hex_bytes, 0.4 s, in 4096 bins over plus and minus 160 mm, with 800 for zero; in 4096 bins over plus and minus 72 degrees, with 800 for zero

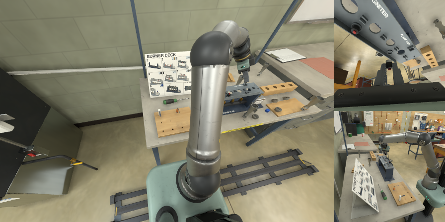R 437 387 516, 53 82 -22, 38 1 92, 14. Base. Camera 635, 0 80 60, 100 0 0

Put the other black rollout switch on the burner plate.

755845A239826FA9D3FFF800800800
